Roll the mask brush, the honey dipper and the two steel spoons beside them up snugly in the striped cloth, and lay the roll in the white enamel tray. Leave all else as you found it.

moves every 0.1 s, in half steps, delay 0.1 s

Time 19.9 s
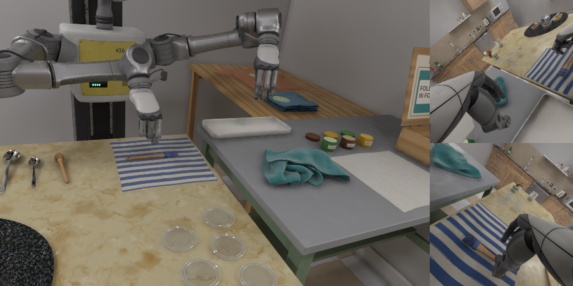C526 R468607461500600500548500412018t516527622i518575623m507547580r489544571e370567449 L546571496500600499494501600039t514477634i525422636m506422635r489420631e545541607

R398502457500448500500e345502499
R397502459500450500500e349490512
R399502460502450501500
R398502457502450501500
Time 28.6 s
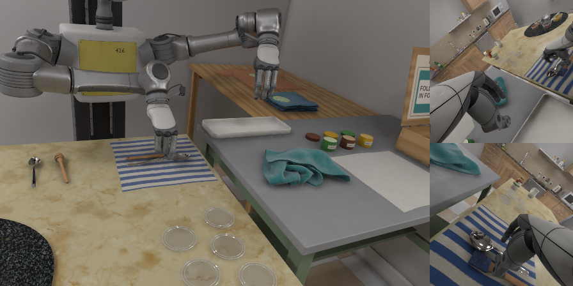C526 R481614457500600500539500408017t516527623i518575624m506547580r489543571e384565453 L546571495500600499494501600039t514477634i525422636m506422635r489420631e545541607

R419474469500452500500
R397496459502438499500e346502472
R387502457502434499500
R387502459502436501500
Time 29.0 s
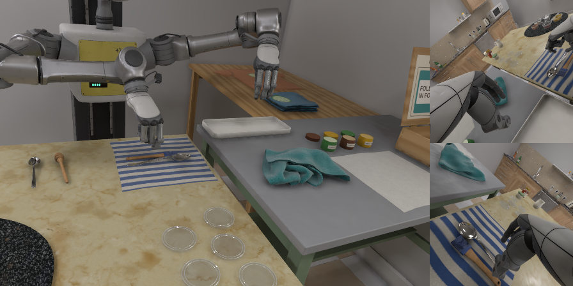C526 R467607451500600500564500423017t516527623i518575624m506547580r489543571e363562448 L545571495500600499494501600039t514477634i525422636m506422635r489420631e545541607

R389502459500436500500
R387502457500436500500
R386504454502436501500
R386504454502434501500
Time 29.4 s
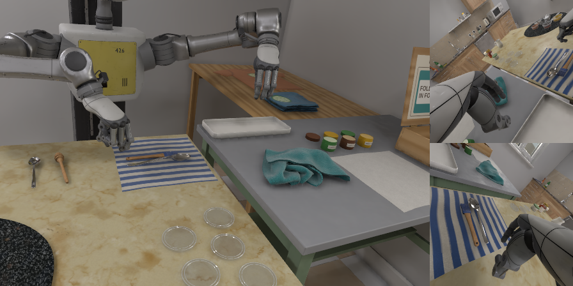C526 R444607443500600499591500460017t516527623i518575624m506547580r489543571e332561450 L545571496500600499494501600039t514477634i525422636m506422635r489420631e545541607

R388504455502434499500
R388504455502436501500
R387504457502436501500
R389502457502436501500
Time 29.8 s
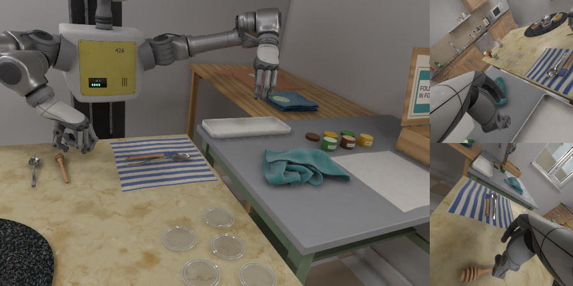C526 R421608433500600499600500504017t516527623i518575624m506547580r489543571e312558456 L545571495500600499494501600039t514477634i525422636m506422635r489420631e545541607

R399502462502440501500e483508508
R434500476502460501500
hold
R496500501
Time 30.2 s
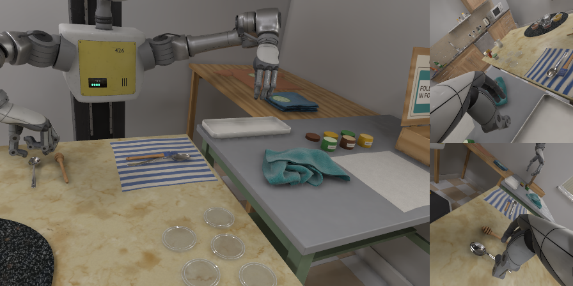C526 R402609426501600500591499542018t516527623i518575624m506547580r489543571e307559459 L545571495500600499494501600039t514477634i525422636m506422635r489420631e545541607

hold
hold
hold
R496524505t501504500i500496500
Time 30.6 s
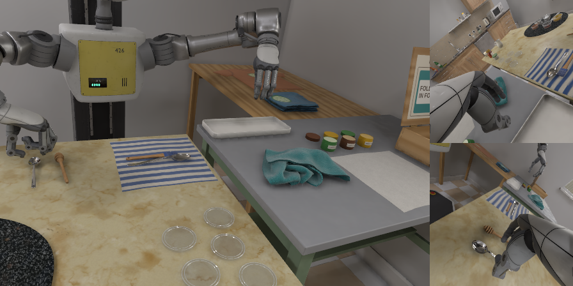C526 R402609426500600500590500543018t516527623i518575624m506547580r489543571e307560459 L545571495500600499494501600039t514477634i525422636m506422635r489420631e545541607

R495548509500498500500t501506500i500495500
R496550507i500495500
R497534503t501506500i501495500
R499518502t501506500i501495500
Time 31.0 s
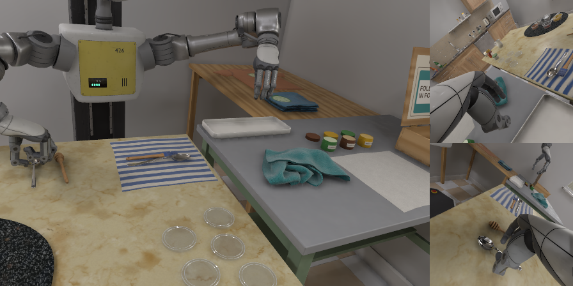C526 R401617427500600500590500544010t517533623i518570624m506547580r489543571e306563459 L545571495500600499494501600039t514477634i525422636m506422635r489420631e545541607

R499510502t501506500i501494500
Rt501506500i500494500
Rt501506500i500494500
Rt501506500i500494500
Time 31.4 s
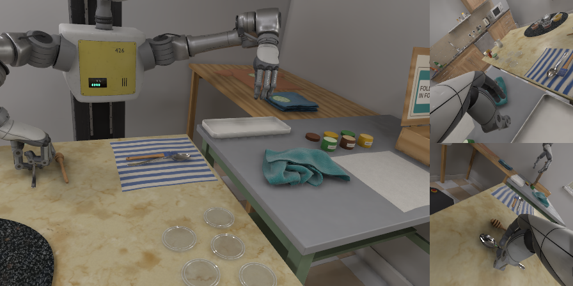C526 R401619427500600500590500544000t518540623i519564624m506547580r489543571e306564459 L545571495500600499494501600039t514477634i525422636m506422635r489420631e545541607

Rt501505500i501494500
Rt500501500i500498499
Rt500503498i501496497r500500499
Rt500507497i501493496m500500497r500500497
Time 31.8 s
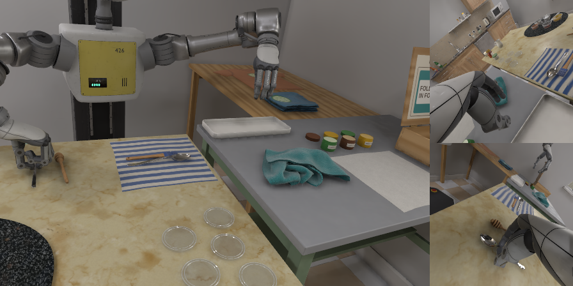C526 R401619427500600500590500544000t518543623i519561625m506547579r489543571e306564459 L545571495500600499494501600039t514477634i525422636m506422635r489420631e545541607

Rt501508496i502492496
R499496502t500508497m500500496r500500497
R499482502t500505498i500496498m500500497r500500497
R499462502t500504499i500497499m500500497r500500497
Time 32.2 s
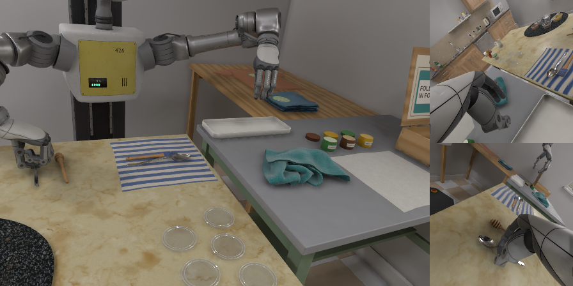C526 R401619427500600500590500544000t519545622i520558623m507547576r489543567e306564459 L545571495500600499494501600039t514477634i525422636m506422635r489420631e545541607

R499430502t500503499m500500497r500501497e504470501
R507408504500502500500t500503499m500501498e511462499
R530416512500516500500e513464497
R556444524500534500500t500504499i500497499r500501500
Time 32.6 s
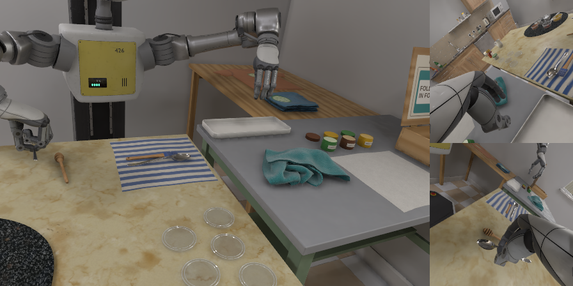C526 R402606427500600500590500544000t519546622i520558623m507547573r489544564e307558459 L545571495500600499494501600039t514477634i525422636m506422635r489420631e545541607

R580472532499548502500t500504499i500496498
R598488537500558500500
R607496542500560500500i501495498
R608498544499562498500
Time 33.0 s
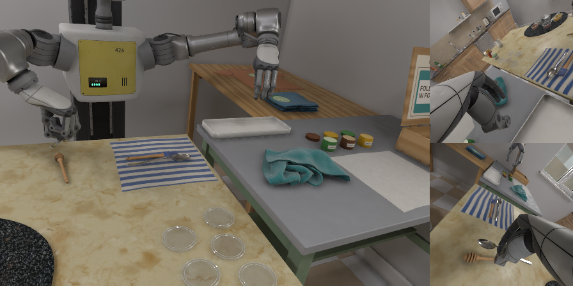C526 R419599433499600501600501508000t519546622i519558624m507548572r489545564e311554457 L545571495500600500494500600039t514477634i525422636m506422635r489420631e545541607

R610498547499562498500
R608498546499562498500
R608498544499562498500e614504471
R610498545497562497500e629504475
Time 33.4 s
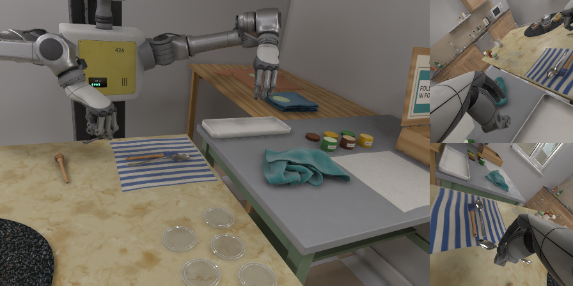C526 R439599441498600501595502470000t519546622i519558624m507548572r489545564e327553452 L545571495500600499494501600039t514477634i525422636m506422635r489420631e545541607

R608498544497562497500e641498485
R608498544498562499500
R608500544498562499500
R607502542498562499500
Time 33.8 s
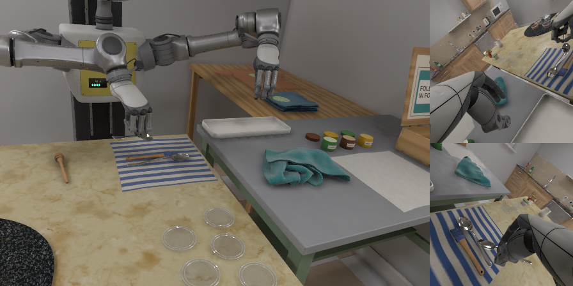C526 R461598449499600501574501432000t519546622i519558624m507548572r489545564e354552449 L545571495500600499494500600039t514477634i525422636m506422635r489420631e545541607

R589516537498554499500
R567534529498542499500
R537560516498524499500
R515574506e528544504
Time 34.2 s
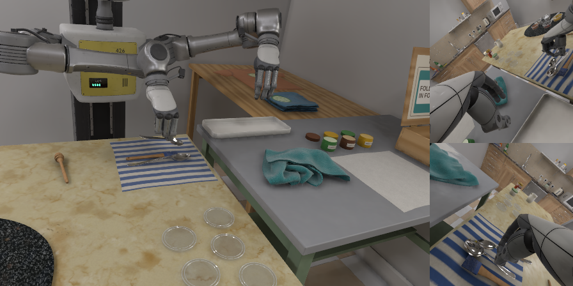C526 R482603457500600501541501409000t519546622i519558624m507548572r489545564e382553453 L546571496500600499494501600039t514477634i525422636m506422635r489420631e545541607

R500566500e507538498
R498544501e504526499
R497522503
hold
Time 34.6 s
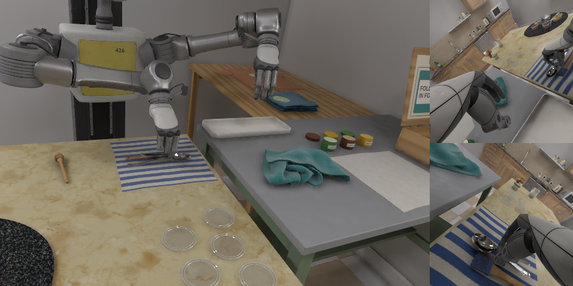C526 R482615457500600501539501408000t519546622i519558624m507548572r489545564e386560454 L545571495500600499494501600039t514477634i525422636m506422635r489420631e545541607

R498500501
hold
hold
R498498499
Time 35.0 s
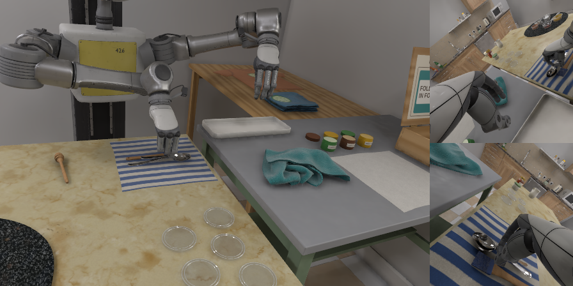C526 R482616457500600500540500408000t519546622i519559624m507548572r489545564e386561454 L545571496500600499494501600039t514477634i525422636m506422635r489420631e545541607

Rt500502499i500497499
Rt500499500i500499500
Ri500501500
Rt500497500i500502500m500500502r500499501
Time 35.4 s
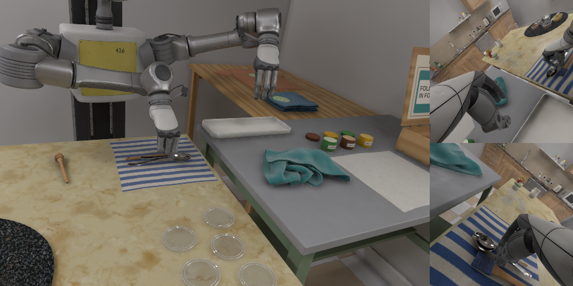C526 R483616457500600500540500408000t519545622i519558624m507548572r489545564e386561454 L546571495500600499494501600039t514477634i525422636m506422635r489420631e545541607

Rt500497500i500503500
Rt499495500i499504500m500500502r500499502
Rt499493500i499506500m500500502r500499504
Rt499491500i499509500m500500502r500499505
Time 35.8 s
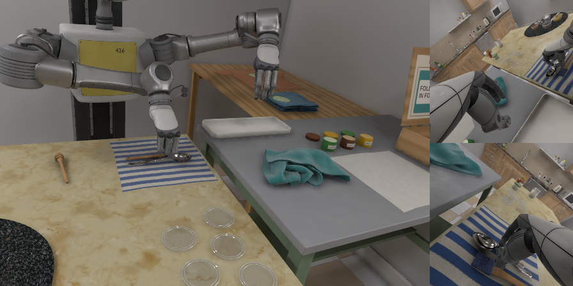C526 R483616457500600500540500408000t518542622i519562624m507548574r489544565e386561454 L545571495500600499494501600039t514477634i525422636m506422635r489420631e545541607

Rt499490500i499510500m500500502r500500504
Rt498489500i498511500m500500502
Ri499506500m500499504r500500501
hold
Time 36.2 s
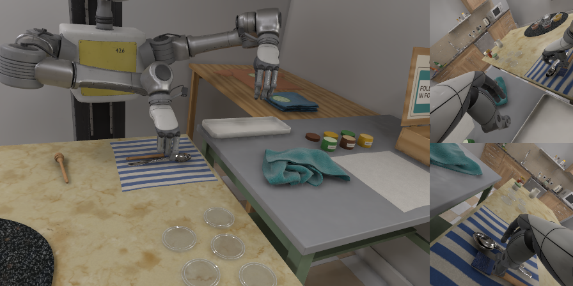C526 R483616457500600500540500408014t516530622i518573624m507548577r489544570e386561454 L545571495500600499494501600039t514477634i525422636m506422635r489420631e545541607

hold
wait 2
R498496501
R498494501
R498492501
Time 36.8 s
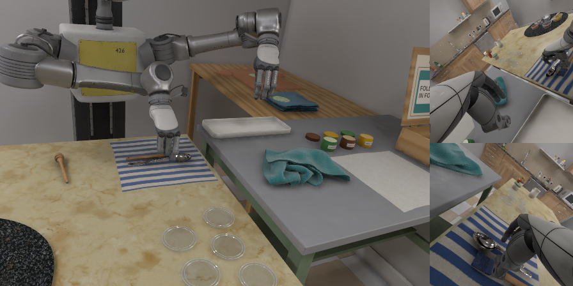C526 R483616457500600500540500408020t516526622i517576624m507547580r489543571e386561454 L545571495500600499494501600039t514477634i525422636m506422635r489420631e545541607

R494476498500498500500
R488448497500496500500
R469442492500482500500
R440464484500458500500
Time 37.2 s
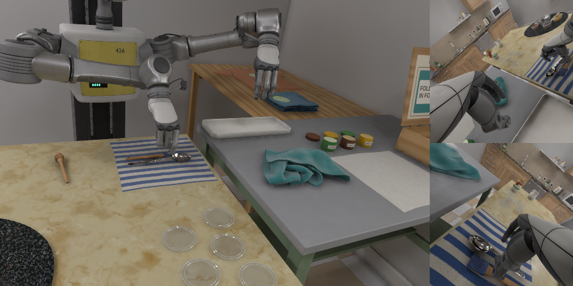C526 R481609457500600500542500409020t516526622i517576624m507547580r489543571e385558453 L546571495500600499494501600039t514477634i525422636m506422635r489420631e545541607

R416490473500440500500e370502468
R407500470501432498500e353502476
R407502470502432499500e356504487
R404504472502432501500e364506498
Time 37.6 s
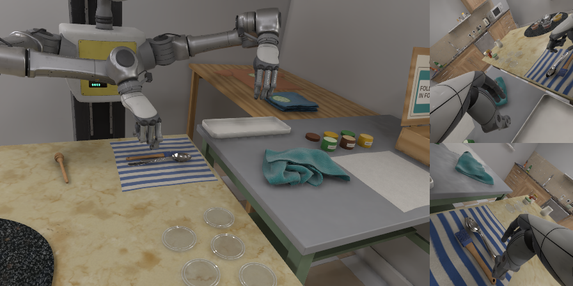C526 R465607452500600500575500434020t516526622i517576624m507547580r489543571e362556448 L545571495500600499494501600039t514477634i525422636m506422635r489420631e545541607

R405504470502432501500e369496508
R405504470501430498500
R405504470502432501500
R405504470502432501500
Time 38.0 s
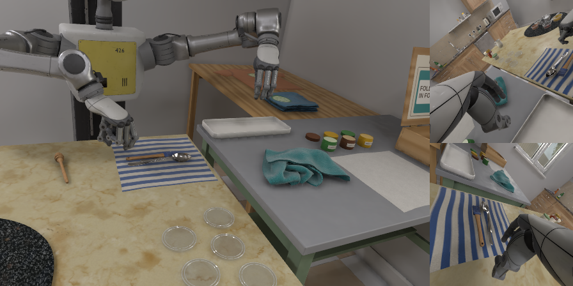C526 R446608445500600499597500477020t516526622i517576624m507547580r489543571e335555450 L545571496500600499494501600039t514477634i525422636m506422635r489420631e545541607

R405502468502432501500
R405504468502432501500
R407504470502432501500
R406504472502432501500
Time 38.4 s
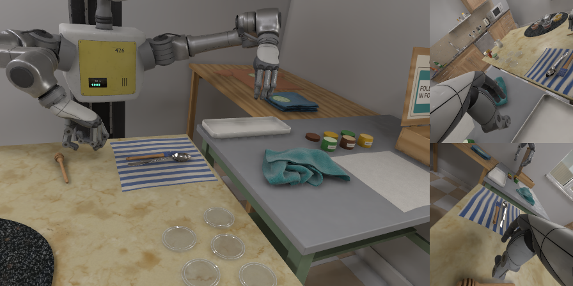C526 R427608439500600499597500525020t516526622i517576624m507547580r489543571e320554454 L545571495500600499494501600039t514477634i525422636m506422635r489420631e545541607

R427500480502446501500
R463498490502472501500
R490500499
R499500502501498502500
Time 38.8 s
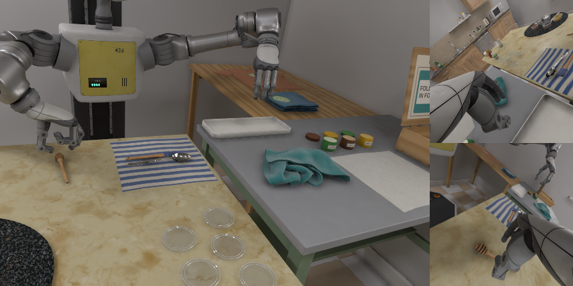C526 R415609435501600500585499553020t516526622i517576624m507547580r489543571e315557455 L545571495500600499494501600039t514477634i525422636m506422635r489420631e545541607

hold
hold
R493528502t501504500i501496500
R488552505t501506500i501494500
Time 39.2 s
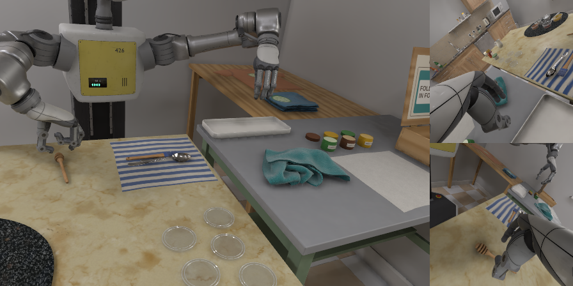C526 R415609435500600500585500553020t516526622i517576624m507547580r489543571e316557455 L545571495500600499494501600039t514477634i525422636m506422635r489420631e545541607

R490554506i501494500
R495534503t501505500i500494500e502508499
R499518502t501505500i500494500e505506497
R500508500t501505500i501494500e505506497
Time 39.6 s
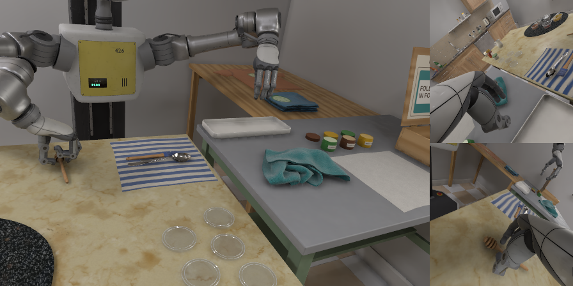C526 R414619436500600500585500553009t517532622i518568624m507547580r489543571e315561455 L545571495500600499494501600039t514477634i525422636m506422635r489420631e545541607

Rt501505500i501494500
Rt501505500i501494499
Rt501505500i500494499
Rt501505500i500494500
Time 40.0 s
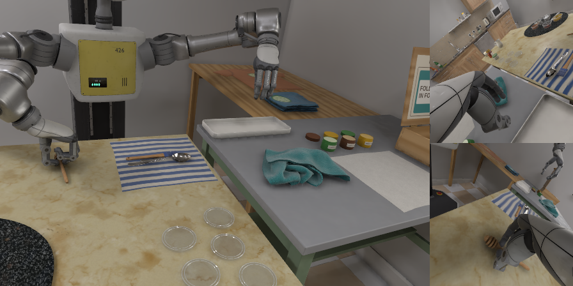C526 R414620436500600500585500553000t518539622i519561624m507546580r489543571e315561455 L545571495500600499494501600039t514477634i525422636m506422635r489420631e545541607

Rt500501500i500499500
Rt500504499i501497498m500501500
Rt501507497i502494496m500500497r500500497
Rt501509496i502491495
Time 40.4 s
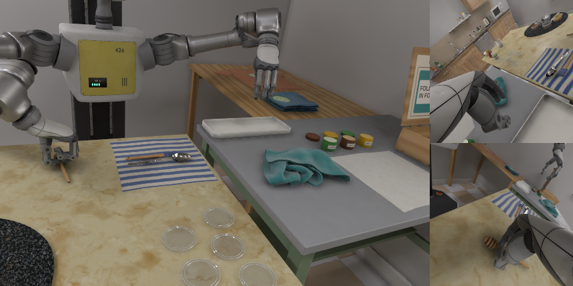C526 R414620436500600500585500553000t518540623i519560624m507547580r489543571e315561455 L545571495500600499494501600039t514477634i525422636m506422635r489420631e545541607

R498496501t501508496m500500496r500500497
R498482501t501509497i501491496m500500497r500500497
R499460502t501509497m500500497r500500497
R501430502t501509497m500500497r500500497
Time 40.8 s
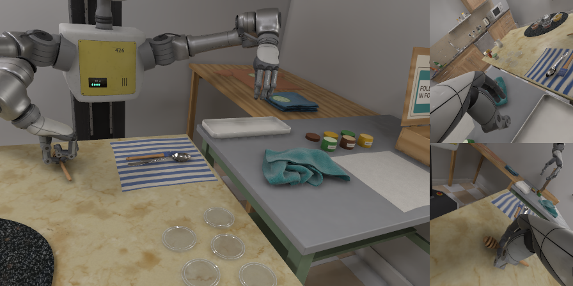C526 R414618436500600500585500553000t518541622i520559624m507547575r489543566e315561455 L545571495500600499494501600039t514477634i525422636m506422635r489420631e545541607

R505408504500502500500t501508497m500500497r500501497
R523418506500516500500e515462500
R547444511500534500500t501508497m500500497r500501497
R569474515499552502500
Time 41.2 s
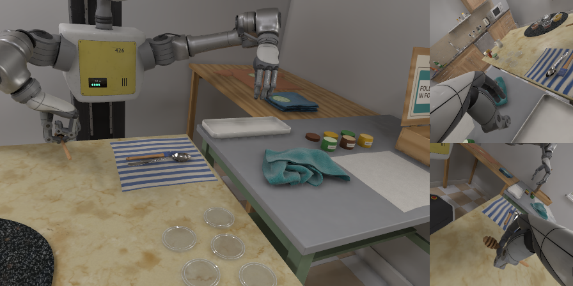C526 R417602436500600500588500547000t518541622i520559624m507547572r489544563e316554455 L545571495500600499494501600039t514477634i525422636m506422635r489420631e545541607

R583492517500562500500
R590500519500566500500t501509497m500501498r500502499
R592502521499566498500
R592500521499566498500
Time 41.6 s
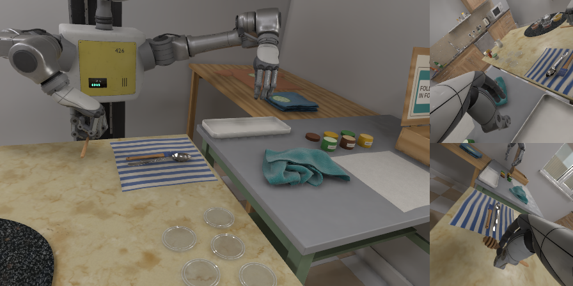C526 R434600439498600501600502505000t518542622i520559624m507548569r489546561e322550454 L545571495500600499494501600039t514477634i525422636m506422635r489420631e545541607

R591500523499566498500
R592500521499566498500
R592502519497566497500
R592502519496568499500e623502490
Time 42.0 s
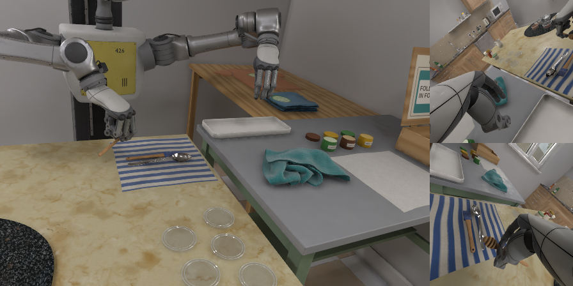C526 R453600443499600501591501459000t518542622i520559624m507548568r489547561e338548450 L545571495500600499494501600039t514477634i525422636m506422635r489420631e545541607

R592502521498568499500e633498499
R592502521498566499500e640498510
R588504520498564499500e640500520
R574518516496556499500e624508524
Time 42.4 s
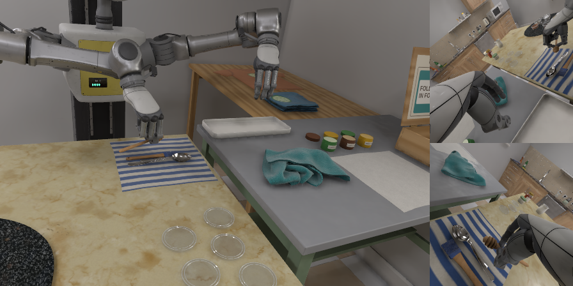C526 R470601446499600501567501426000t518542622i520559624m507548568r489547561e364548450 L545571495500600499494500600039t514477634i525422636m506422635r489420631e545541607

R556538513496544499500e599518523
R531562507498526499500
R512576503
R500566500
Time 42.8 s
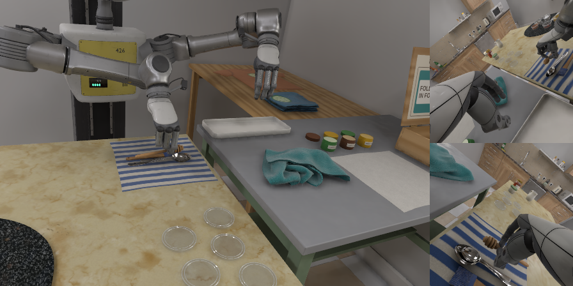C526 R483610449500600501540501408000t518542622i520559624m507548568r489547561e383551454 L546571496500600499494501600039t514477634i525422636m506422635r489420631e545541607

R498546501
R498520501
R498506501
hold
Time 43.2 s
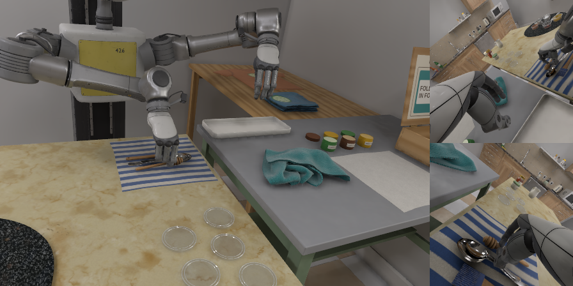C526 R483618449500600500540500408000t518542622i520559624m507548568r489547561e385557453 L545571496500600499494501600039t514477634i525422636m506422635r489420631e545541607

hold
hold
R498498501
hold
hold
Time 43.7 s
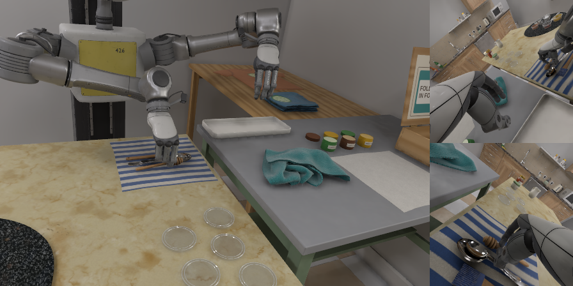C526 R483618449500600500540500408000t518542622i520559624m507548568r489547561e385557453 L545571496500600499494501600039t514477634i525422636m506422635r489420631e545541607

hold
Rt501507498i501492496m500501499
R498502501t500503499i500497498m500501500
Rt500499500i500501500m500499500
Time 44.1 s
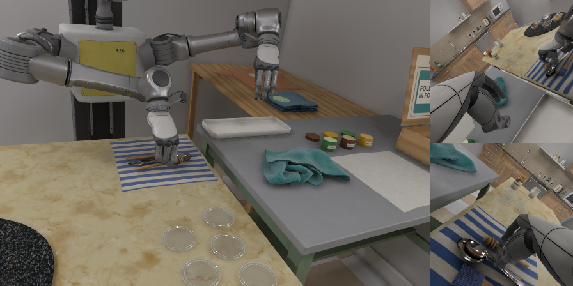C526 R483618449500600500540500408000t518542622i520559624m507548568r489547561e385557453 L545571495500600499494501600039t514477634i525422636m506422635r489420631e545541607

Rm500499501
Rt500499500
Rt500499500i500501500
Rt500497500i500502500
